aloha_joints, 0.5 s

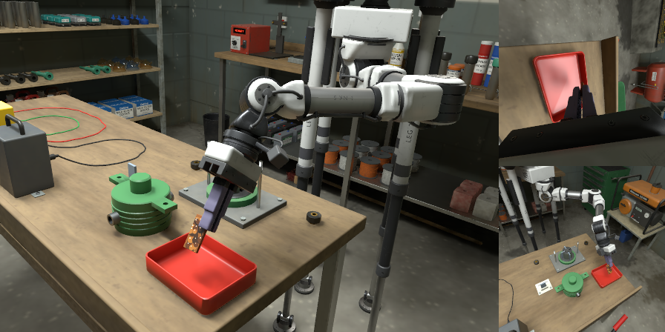R joints -34 94 88 92 113 66 -139, 906 -145 107, 58 -14 -80, 78 -21 60, 5. Torso joints 619. Base. Camera 1417 101 455, -86 -31 -40, -36 93 5
[-0.601, 1.641, 1.544, 1.611, 1.971, 1.147, -2.422, 0.04, 0.619, 0.000, 0.000, 0.000]

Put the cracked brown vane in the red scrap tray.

[-0.601, 1.622, 1.560, 1.609, 2.008, 1.119, -2.434, 0.00, 0.619, 0.000, 0.000, 0.000]
